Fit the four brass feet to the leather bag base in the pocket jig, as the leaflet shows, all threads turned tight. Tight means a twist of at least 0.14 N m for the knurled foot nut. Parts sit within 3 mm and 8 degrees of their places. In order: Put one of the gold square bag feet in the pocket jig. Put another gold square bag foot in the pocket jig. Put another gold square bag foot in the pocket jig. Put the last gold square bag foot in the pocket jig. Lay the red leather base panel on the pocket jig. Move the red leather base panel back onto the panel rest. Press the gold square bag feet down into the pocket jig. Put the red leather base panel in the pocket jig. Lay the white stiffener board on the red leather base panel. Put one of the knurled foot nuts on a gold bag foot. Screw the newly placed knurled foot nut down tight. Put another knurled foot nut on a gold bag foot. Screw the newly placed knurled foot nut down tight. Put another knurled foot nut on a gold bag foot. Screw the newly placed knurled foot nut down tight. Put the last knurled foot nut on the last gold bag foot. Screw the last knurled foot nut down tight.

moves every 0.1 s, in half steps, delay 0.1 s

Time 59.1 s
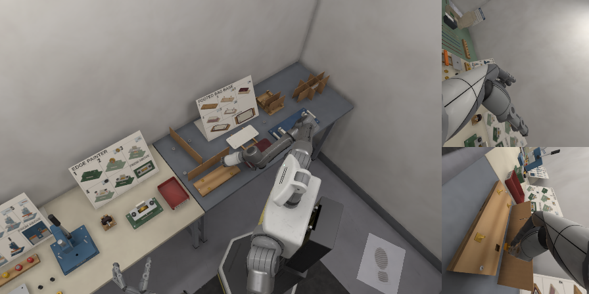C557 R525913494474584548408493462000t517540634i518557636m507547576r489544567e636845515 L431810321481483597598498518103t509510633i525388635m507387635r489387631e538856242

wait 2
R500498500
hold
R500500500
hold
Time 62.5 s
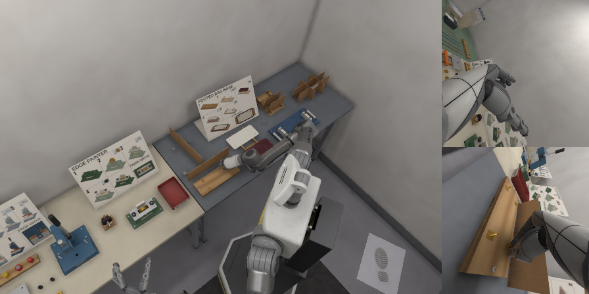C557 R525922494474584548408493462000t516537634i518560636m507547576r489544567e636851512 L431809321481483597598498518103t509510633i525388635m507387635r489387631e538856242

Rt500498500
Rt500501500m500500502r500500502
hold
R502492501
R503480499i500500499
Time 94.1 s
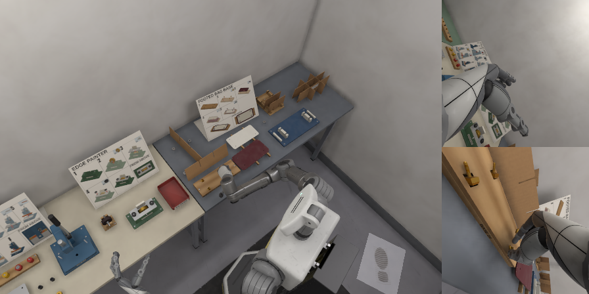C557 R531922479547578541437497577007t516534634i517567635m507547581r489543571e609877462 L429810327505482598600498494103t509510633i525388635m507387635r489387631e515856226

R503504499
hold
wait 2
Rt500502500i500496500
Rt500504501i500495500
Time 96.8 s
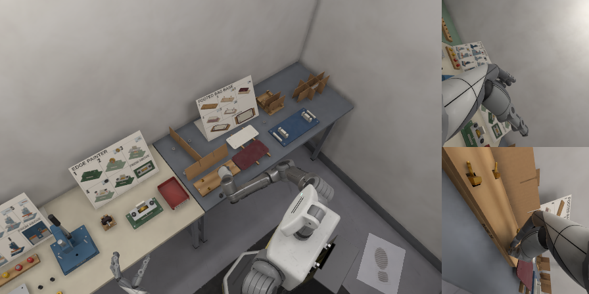C557 R531922478547579541437498577000t516538635i518554634m507547574r489544565e609878462 L430810327505482598600498494103t509510633i525388635m507387635r489387631e515856226

Rt499496500i498511501m500500506r500499505
Rm500500503
Rt499496501m500500501
Ri500501500
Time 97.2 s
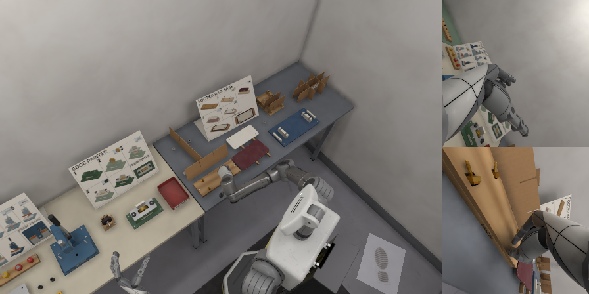C557 R531923479546579541436497577003t516537634i517565635m507547580r489543571e609878462 L429810328505482598600498494103t509510633i525388635m507387635r489387631e515856226

hold
R502494501
R502474501t500501500
R502454501
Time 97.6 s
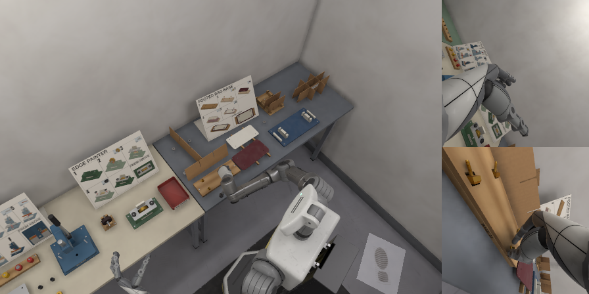C557 R532922479546579541436497577006t516534635i517565635m507547580r489543571e609878462 L430810327505482598600498494103t509510633i525388635m507387635r489387631e515856225

R503464499
R503486499
Re494494504
hold
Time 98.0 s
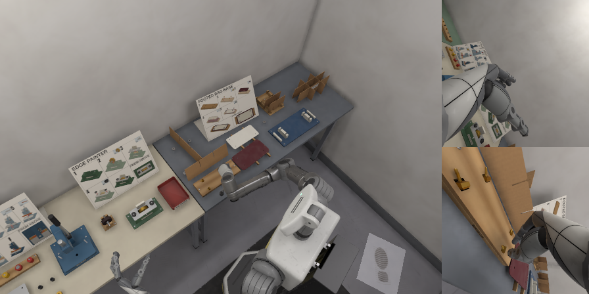C557 R532916479546579541436497577005t516535635i517565635m507547580r489543571e609877463 L430810327505482598600498494103t509510633i525388635m507387635r489387631e515856225

hold
hold
Rt499495501i499507502
Rt497482502i499523503
Rt495468501i499534501
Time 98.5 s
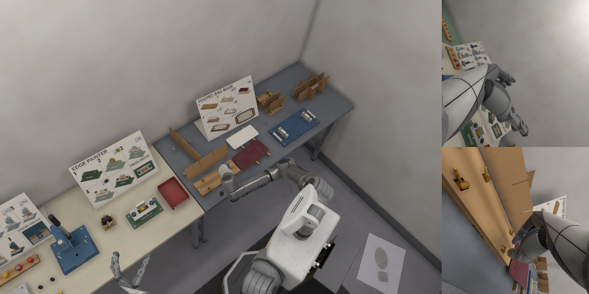C557 R532916479546579541436497577005t516535635i517565635m507547580r489543571e609876464 L430810327505482598600498494103t509510633i525388635m507387635r489387631e515856225

Rt494464498i500535497
Rt496472496i501525496
hold
Ri500505499
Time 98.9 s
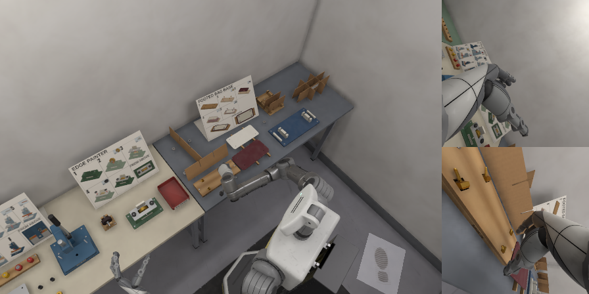C557 R531916479546579541436497577059t510500635i516603636m507547580r489543571e609876464 L430810327505482598600498494103t509510633i525388635m507387635r489387631e515856225

hold
Rt500502501i499496501
R505504504492502510500t501507501i500492501
R510510508479504522500t502510501i500490501
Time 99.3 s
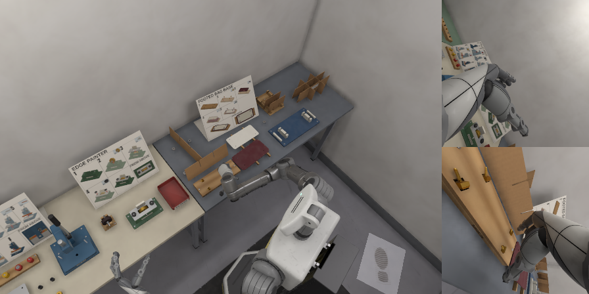C557 R531916479546579541436497577073t509491633i516611635m507547580r489543571e609876464 L430810327505482598600498494103t509510633i525388635m507387635r489387631e515856225

R514514509471502528500t502512500i500490500
R514514509470502532500t502510500i500490499
R510510508479502524500t502509497i500490496
Rt502509493i500490492
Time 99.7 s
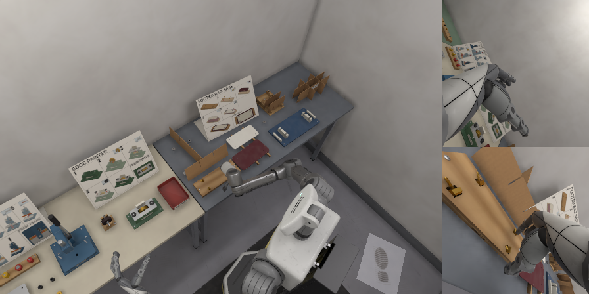C557 R533919480531592525439499579052t511504634i516597635m507547580r489543571e620877464 L430809327505482598600498494103t509510633i525388635m507387635r489387631e515855225

R502500501t502510490i500490490
Rt502510491i500490492
Rt502510495i501490496
Rt501509498i501490499
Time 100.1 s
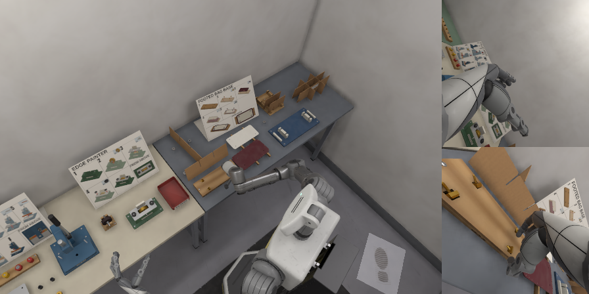C557 R533920480527594522439499579032t514517624i516583625m507547580r489543571e623877463 L429810327505482598600498494103t509510633i525388635m507387635r489387631e515856225

Ri501490500
R504500499i501490500
Rt501503500i501495500
Rt501504500i501496500
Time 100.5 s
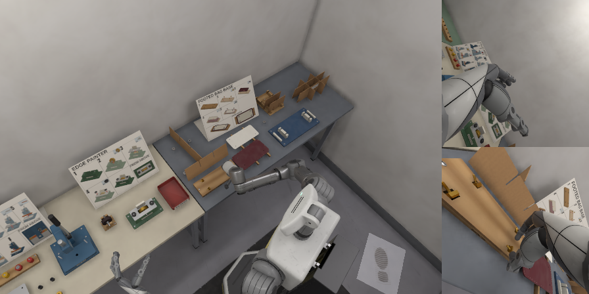C557 R533920480527594522439499579017t516525622i518570624m507547580r489543571e623877463 L430810327505482598600498494103t509510633i525388635m507387635r489387631e515856225

Rt501505500
Rt501505500i500498500
Rt501505500
Rt500501500
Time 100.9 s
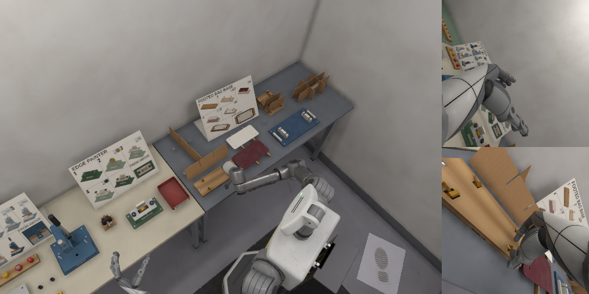C557 R533920480527594522439499579011t516530622i519567624m507547580r489543571e623877463 L430810327505482598600498494103t509510633i525388635m507387635r489387631e515856225

Rt500503499i500496499m500500499r500500499
Rt500501500i500499500m500500501r500501500
Rt500502499i500498499m500500501
Rt500502500i500501500m500500501r500500501
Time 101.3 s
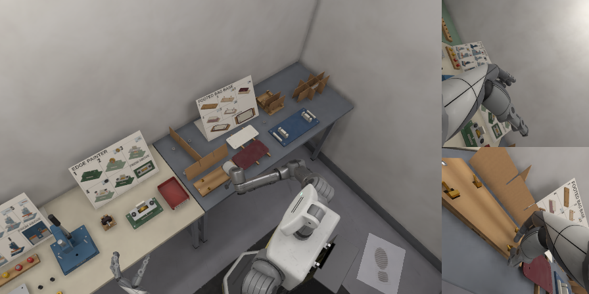C557 R533920480527594522439499579006t517533622i519565624m507547579r489543571e623877463 L430810327505482598600498494103t509510633i525388635m507387635r489387631e515856225

hold
R502500501
R502508501499498502500
R504518501501498503500
R504520501503498503500e506500500
R502518501503498503500
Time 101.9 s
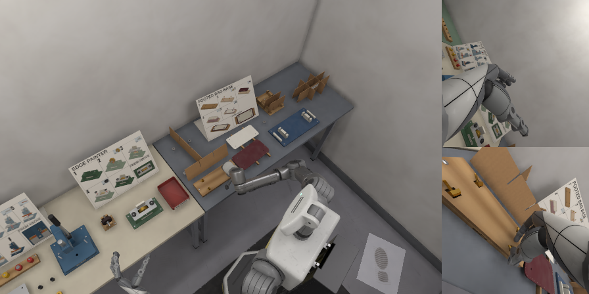C557 R533922480526594522438498579004t517536622i519566624m507547580r489543572e624878463 L429810327505482598600498494103t509510633i525388635m507387635r489387631e515856225

R501512503
R504510501
hold
hold
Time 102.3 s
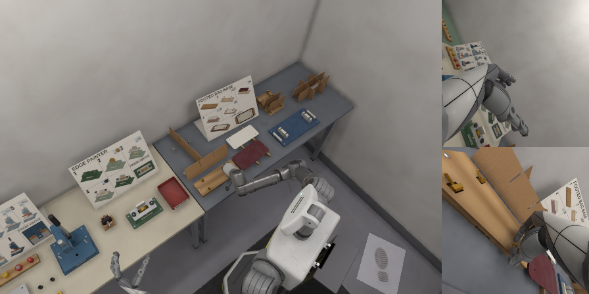C557 R533925480524594524438496578004t517536622i519565623m507547580r489543572e624878463 L430810327505482598600498494103t509510633i525388635m507387635r489387631e515855225

hold
Rt500502501i500498501
R503502499t500504501i500496501
hold
Rt501505500i501495500
Rt501506500i501494500
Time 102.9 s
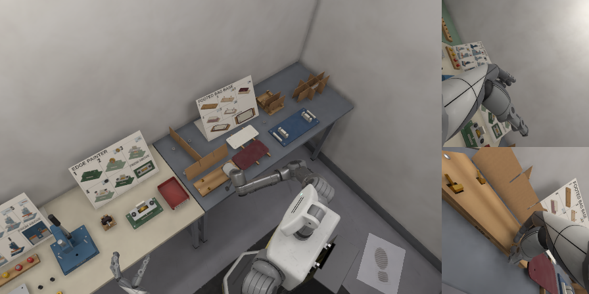C557 R533925480524594524438496578001t518538623i519564624m507547580r489543572e624878463 L430810327505482598600498494103t509510633i525388635m507387635r489387631e515856226

hold
Rt501505500i501495500
R504504499t500502499i500498499
Rt500505498i500496498m500500498r500500498
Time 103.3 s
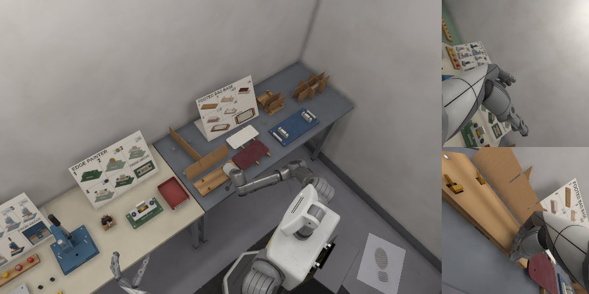C557 R533925480524594524438496578000t518543623i519560624m507547580r489543572e624878463 L430810327505482598600498494103t509510633i525388635m507387635r489387631e515856226

Rt501505497i501495497m500500496r500500497
Rr500500497
Rm500500497r500500497
Ri500497499m500500497r500500497
